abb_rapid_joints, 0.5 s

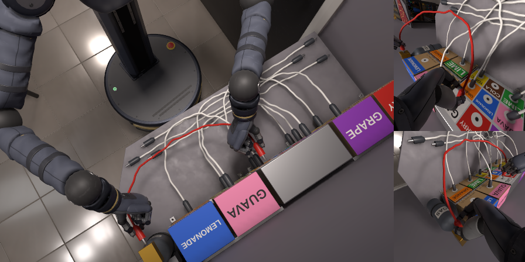R joints 30 52 -18 100 56 -73 -88, 600 -396 237, 65 -44 -61, 11 86 -50, 5, tips 13 33 124, 15 60 126, 7 45 62, -10 43 56, -22 42 51. L joints 50 7 -51 84 29 -76 -70, 640 -13 204, 75 26 -61, 11 86 50, 5, tips 13 -32 124, 16 -58 125, 7 -45 63, -10 -43 56, -22 -42 51. Torso joints 841. Camera 638 -229 1117, -15 13 -98, 64 76 0
T_ROB_R: MoveAbsJ [29.9,52.0,-18.1,99.9,56.3,-72.9,-88.4], vmax, fine, tool0;
T_ROB_R: g_MoveTo 4.8;
T_ROB_R: Set_thumb [12.8,33.1,124.5];
T_ROB_R: Set_index [15.4,60.4,125.8];
T_ROB_R: Set_middle [6.6,45.4,62.4];
T_ROB_R: Set_ring [-10.4,42.8,55.8];
T_ROB_R: Set_little [-22.0,41.9,50.8];
T_ROB_L: MoveAbsJ [50.0,7.0,-51.1,84.2,28.9,-75.7,-70.0], vmax, fine, tool0;
T_ROB_L: g_MoveTo 4.7;
T_ROB_L: Set_thumb [13.0,-31.7,124.4];
T_ROB_L: Set_index [15.8,-57.7,125.2];
T_ROB_L: Set_middle [6.5,-45.0,62.7];
T_ROB_L: Set_ring [-10.0,-43.2,55.8];
T_ROB_L: Set_little [-21.7,-41.5,51.1];
Set_torso [840.9];

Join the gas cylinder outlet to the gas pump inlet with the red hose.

T_ROB_R: MoveAbsJ [30.5,52.0,-18.4,98.9,56.7,-73.5,-89.0], vmax, fine, tool0;
T_ROB_R: g_MoveTo 0.0;
T_ROB_R: Set_thumb [13.6,45.1,121.2];
T_ROB_R: Set_index [17.5,47.3,121.7];
T_ROB_R: Set_middle [6.6,44.6,63.1];
T_ROB_R: Set_ring [-10.6,42.9,55.8];
T_ROB_R: Set_little [-21.5,41.7,51.1];
T_ROB_L: MoveAbsJ [50.6,6.3,-51.1,82.3,29.0,-74.9,-70.6], vmax, fine, tool0;
T_ROB_L: g_MoveTo 0.0;
T_ROB_L: Set_thumb [17.9,-57.9,114.3];
T_ROB_L: Set_index [20.6,-34.4,114.9];
T_ROB_L: Set_middle [6.5,-45.1,62.6];
T_ROB_L: Set_ring [-10.3,-42.6,55.9];
T_ROB_L: Set_little [-21.1,-40.8,51.1];
